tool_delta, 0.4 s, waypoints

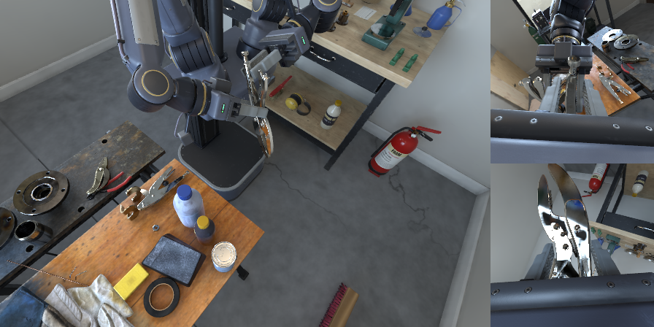R 50 395 383, 87 42 27, -46 46 76, 53. L 39 337 437, -71 28 -64, -44 53 72, 30. Camera 717, 6 86 51, 100 -7 0

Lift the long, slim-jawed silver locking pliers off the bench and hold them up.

R499500499500500500490 L500500506500500500500
